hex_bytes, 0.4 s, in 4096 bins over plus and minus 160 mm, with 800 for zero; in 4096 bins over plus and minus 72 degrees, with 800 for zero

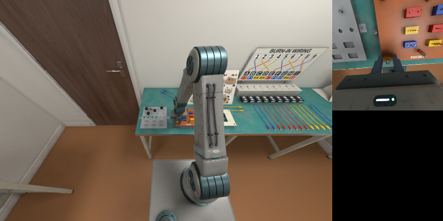R 86 711 464, 0 100 -1, 100 0 1, 28. Base. Camera 1572, 0 78 63, 100 0 0

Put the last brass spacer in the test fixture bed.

8017FE74E800800800BF3800800800
